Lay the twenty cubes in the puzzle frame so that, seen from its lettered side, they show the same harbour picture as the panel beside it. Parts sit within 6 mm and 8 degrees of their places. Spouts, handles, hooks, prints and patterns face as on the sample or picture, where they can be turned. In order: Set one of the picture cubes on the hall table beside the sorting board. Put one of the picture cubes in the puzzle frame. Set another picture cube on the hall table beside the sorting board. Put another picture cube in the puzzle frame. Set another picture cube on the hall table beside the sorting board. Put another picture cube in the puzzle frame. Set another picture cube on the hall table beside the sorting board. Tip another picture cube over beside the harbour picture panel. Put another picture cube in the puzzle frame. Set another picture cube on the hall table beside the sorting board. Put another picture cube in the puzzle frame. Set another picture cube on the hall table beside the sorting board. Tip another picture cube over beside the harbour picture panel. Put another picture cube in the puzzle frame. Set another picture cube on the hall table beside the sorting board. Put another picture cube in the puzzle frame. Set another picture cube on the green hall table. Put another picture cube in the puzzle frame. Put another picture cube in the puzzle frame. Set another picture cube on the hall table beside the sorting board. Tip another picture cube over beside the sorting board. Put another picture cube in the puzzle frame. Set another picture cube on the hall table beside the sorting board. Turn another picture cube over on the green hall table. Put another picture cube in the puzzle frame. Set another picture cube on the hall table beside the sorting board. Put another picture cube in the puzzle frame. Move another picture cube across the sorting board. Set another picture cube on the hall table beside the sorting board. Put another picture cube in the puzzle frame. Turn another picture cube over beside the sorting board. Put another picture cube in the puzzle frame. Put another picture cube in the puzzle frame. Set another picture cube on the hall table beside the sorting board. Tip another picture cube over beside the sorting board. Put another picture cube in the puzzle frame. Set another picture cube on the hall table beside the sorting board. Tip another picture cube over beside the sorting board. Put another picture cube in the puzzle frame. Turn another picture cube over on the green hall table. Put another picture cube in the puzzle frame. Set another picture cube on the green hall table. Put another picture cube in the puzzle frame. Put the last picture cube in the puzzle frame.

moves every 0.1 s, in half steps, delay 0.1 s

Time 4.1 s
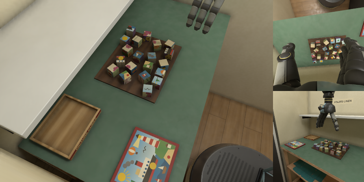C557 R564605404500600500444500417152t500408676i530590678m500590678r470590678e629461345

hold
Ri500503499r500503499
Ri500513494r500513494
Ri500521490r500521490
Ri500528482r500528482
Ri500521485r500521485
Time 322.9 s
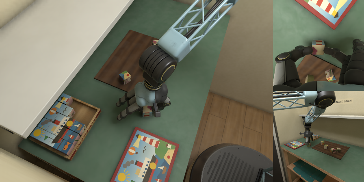C557 R511673340495600499401495487032t500471658i530612667m500526660r470612667e599553401

R513490507491446496500t500503499e524510512
R515498508489436493500e520516511
R513500505489432493500e511520507
R513500507489428493500e501520502
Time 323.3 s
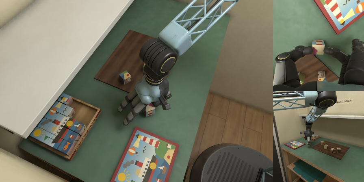C557 R514671341499600493411496455032t500471658i530611668m500526660r470611668e603555403

R515500508490426491500e498520501
R517502506492424490500e486520497
R516502504494422488500e472514489
R516500504497420487500e464508486
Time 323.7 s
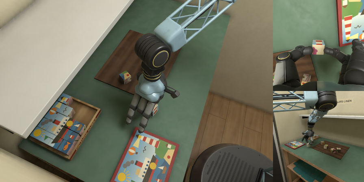C557 R517671342510599488444495417031t500471658i530611668m500526660r470611668e603559404

R516500504497420485500e459504482
R516500504499420485500e456500479
R516500502502420484500e454490477
R516500502504420484500e453486475
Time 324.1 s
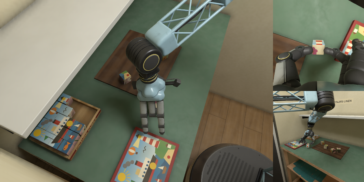C557 R520671343524597494496495400031t500471658i530611668m500526660r470611668e597560401

R516500500506420485500e451484472
R518500502508420485500e457476474
R518500500509420488500e461476474
R518500500511420488500e465472475
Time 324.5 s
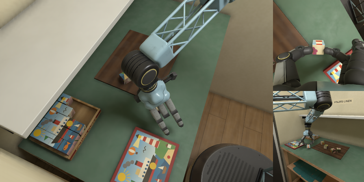C557 R524671344532594513549495413031t500471658i530611668m500526660r470611668e588557396

R520500501512422491500e467468474
R520500501512422491500e474464478
R523500499514422493500e482464481
R522500501513422495500e489460485
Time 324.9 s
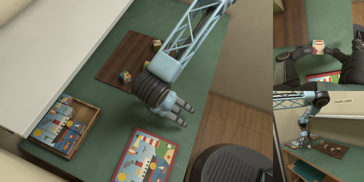C557 R528671345524590536587496452031t500471658i530611668m500526660r470611668e582551391

R520500501513426497500e494462488
R516502502511440498500e498470491
R514506501508456500500e501484496
R508508500506476501500
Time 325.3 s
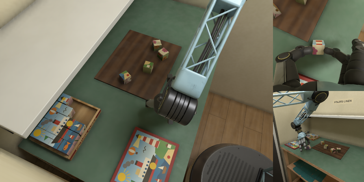C557 R531671346504586551600495500031t500471658i530611668m500526660r470611668e580544389

R504510499502490500500
R502510490
R502508474
R505512462
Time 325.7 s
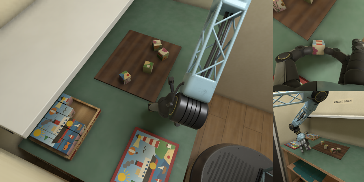C557 R532673345498585553599496512032t500471658i530611668m500526660r470611668e580543388

R505516462e473526485
R503520468e478528491
R502520476e481530492
R502516484e485518492
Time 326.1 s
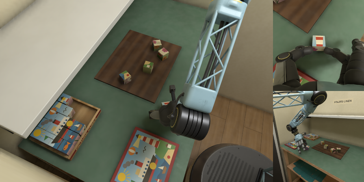C557 R533676338498585553599495511032t500471658i530611668m500526660r470611668e574547385

hold
hold
hold
R500500500t500501500
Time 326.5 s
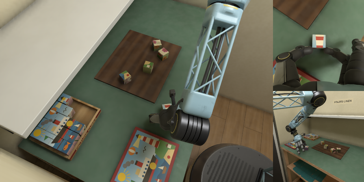C557 R533678336498585553599495511032t500471658i530611668m500526660r470611668e572550384

Rm500499500
Rt500499500m500501500
R500498500
R500484500t500498500m500502500
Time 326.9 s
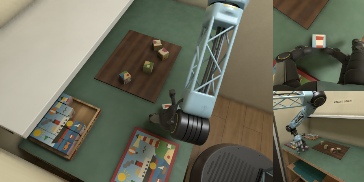C557 R533678336498585553599495511032t500471658i530611668m500526660r470611668e573550384

R500466500498502500500t500497500i500504497m500503500r500504497
R500456502487520501500t500496500i500509494m500504500r500509494e538474523
R499458504475540500500i500511492r500511492e562490543
R498474510464558504500t500498500i500509493r500509493e584512561
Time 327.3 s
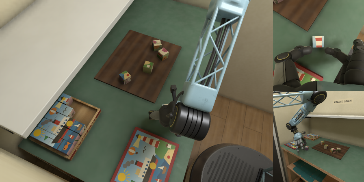C557 R533671336502587549600496503038t500468658i530616664m500530661r470616664e575545385

R495488511457568507500i500506495r500505495e599530568
R498498510456574512500r500503497e611544571
R500500510457574519500r500503497e622550567
R502500509460574523500r500503497e631554563
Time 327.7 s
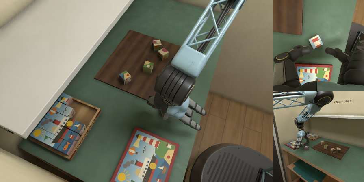C557 R533669337512597519591497458041t500467658i530623658m500531661r470620661e593550398

R504500509463574528500i500501499e641556557
R504500509468576532500r500503497e637556546
R505502505474576531500r500503497e625554535
R503500503483576529500r500503497e605554524
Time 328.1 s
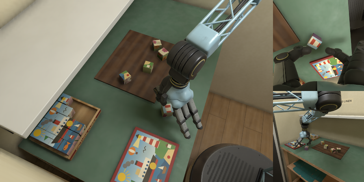C557 R533669338496600493559497419041t500467658i530623658m500531661r470619662e619560409

R503502503488574526500i500502498
R504502501494574519500r500506494
R502500499497572512500
R500500498499572504500e500544500
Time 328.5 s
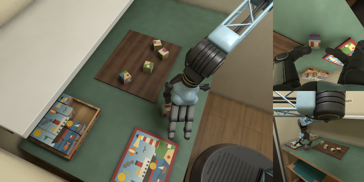C557 R533669338477597494511496401041t500467658i530623659m500531661r470618663e635569412

R498500500499574498500e482554496
R498502500498578491500
R496500501497580487500e451534491
R496502501491580484500
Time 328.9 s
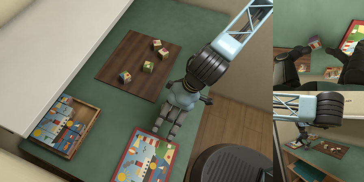C557 R533669338478597503466496406041t500467658i530623659m500531661r470619662e632577412

R497500503483578477500e467536490
R496498507473572473500e485538492
R494500507460562468500e509552496
R495502511448552467500e526562496
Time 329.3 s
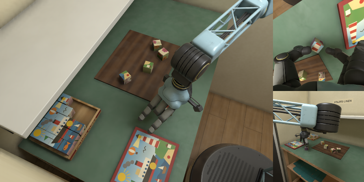C557 R532669339497600498419497442041t500467658i530623659m500531661r470619662e626584410

R497502512437544469500e541578493
R497504512433540472500e550588489
R499504512431538478500e555584486
R500506510438534484500e549546493
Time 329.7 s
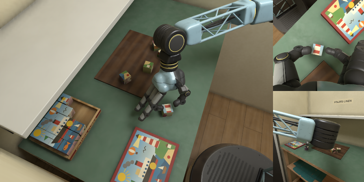C557 R532669340511589455404497471041t500467658i530623659m500531661r470619662e633599409

R500504508453526491500e537512500
R501502504470516495500e526496504
R501502502486508499500
hold
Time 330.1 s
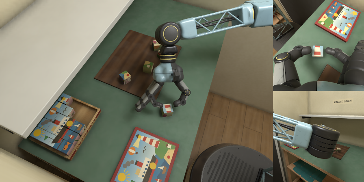C557 R532669341507571430401498488041t500467658i530623659m500531661r470619662e640604408

R500500500
hold
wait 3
R500510500500494500500
R500520502500488500500
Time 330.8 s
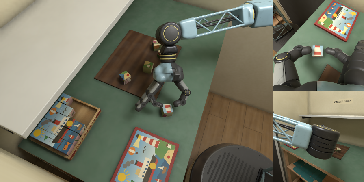C557 R532669341506571430401498489041t500467658i530623659m500531661r470619662e641604408

R498524501
R498522501t500503500i500502498m500498500
R500514500t500506500m500494500
R500508500500500500500
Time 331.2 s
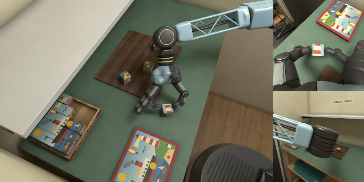C557 R532674341510571430401498483039t500468658i530623659m500530661r470619662e638606407

R500504500m500495500
R500502500t500499500i500502498m500498499
Rt500500499i500499500m500497498r500503498
R500500500i500498502r500501499
R500498500i500497502r500499501
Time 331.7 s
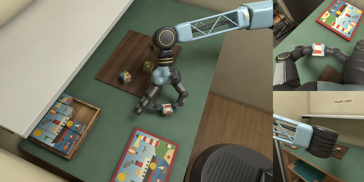C557 R532674341510571430401498483034t500470658i530621660m500527660r470619662e638606407

R500496500m500498499
R500496500t500502500i500499500m500497500r500496503
R500492500m500498500r500498502
R500480500
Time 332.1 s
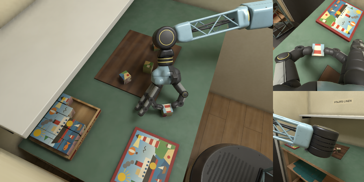C557 R532674341510571430401498483032t500470657i530613667m500526660r470618663e638605407

R498462500t500502499m500497499r500498501e503486505
R488436499500508500500r500499501e506476508
R471418501500520500500r500498501e508464510
R437424506500544500500r500497502e512468509
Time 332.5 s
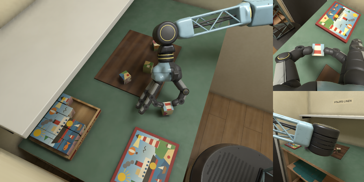C557 R531667341509571430401498485032t500471658i530611668m500526660r470615665e638603408

R404446508498566500500r500499500e513482505
R383464508498578501500r500497502e509484504
R379470509500580502500e503478505
R390478505500574502500e497472505
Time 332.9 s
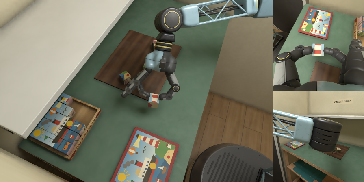C557 R513655343482571432403499524032t500471658i530611668m500526660r470613666e640596410

R403484504499568504500e486456507
R413490504499560504500e476446507
R425494503500552502500e470442505
R436498502500544502500e463442502
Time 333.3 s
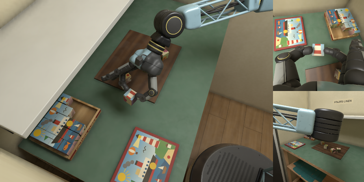C557 R493651344454571447424498565032t500471658i530611668m500526660r470611667e636588411

R442502501501540502500e457446498
R442502501501540502500e456474494
R440504501500540502500e459518491
R438506500500540502500e462568485
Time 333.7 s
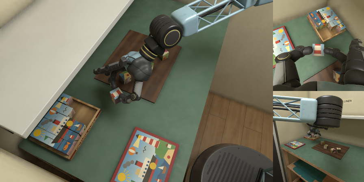C557 R480651345440571463446498584032t500471658i530611668m500526660r470611668e627579411

R438510502501542502500e459584480
R434510501501544502500e448576476
R425514503502550500500e430570467
R413518502502556500500
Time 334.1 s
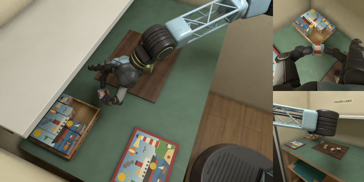C557 R467653345432571481471498596032t500471658i530611668m500526660r470611668e619591407

R407520501502560500500
R405522501501562502500
R403524502501562502500
R416524501502556500500
